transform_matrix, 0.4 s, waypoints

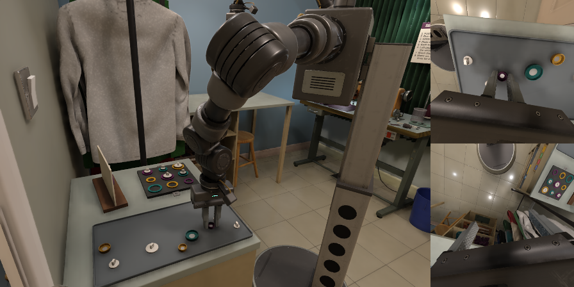R 456 -25 488, 0 0 -100, 0 100 0, 110. L 220 528 22, 0 0 -100, 66 75 0, 21. Base. Camera -74 1021 504, 47 -80 -38, -85 -52 3
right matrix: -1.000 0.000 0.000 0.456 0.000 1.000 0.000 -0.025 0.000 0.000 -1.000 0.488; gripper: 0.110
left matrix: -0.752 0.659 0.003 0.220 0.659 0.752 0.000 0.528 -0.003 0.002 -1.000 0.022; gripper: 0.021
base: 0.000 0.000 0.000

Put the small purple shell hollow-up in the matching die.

right matrix: -1.000 0.000 0.001 0.456 0.000 1.000 -0.001 -0.025 -0.001 -0.001 -1.000 0.488
left matrix: -0.755 0.655 0.004 0.236 0.655 0.755 0.000 0.516 -0.003 0.003 -1.000 0.058; gripper: 0.017
base: 0.000 0.000 -0.001
